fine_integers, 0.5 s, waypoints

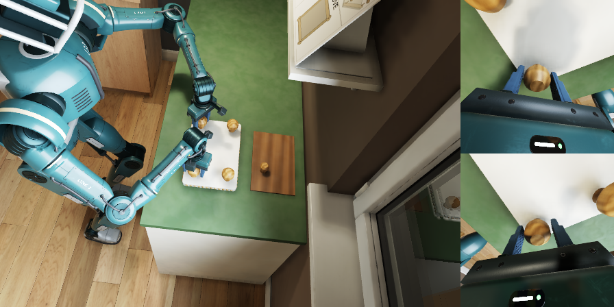R 469 -94 48, 1 0 -100, 98 -22 0, 54. L 464 125 46, -1 -1 -100, -61 -79 1, 51. Base. Camera 536 -688 1165, 4 52 -85, 99 9 11
46917,-9384,4760,24524,19609,88,5399,46443,12464,4606,29668,-10067,-58,5131,0,0,0

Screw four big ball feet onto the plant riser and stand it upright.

46866,-9422,4831,10274,29615,73,5624,46507,12419,4629,30449,7317,-81,5627,0,-2,-3
